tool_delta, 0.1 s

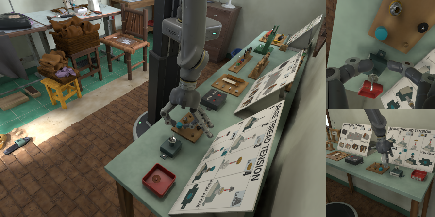R 107 534 525, -3 98 -17, 98 0 -19, 26, tips 0 -26 158, 30 125 157, 0 23 160, -30 121 160. Camera 603, 5 65 76, 100 -8 0

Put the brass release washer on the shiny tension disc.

R542511499499511498500t500500500i500500500m500500500r500503497
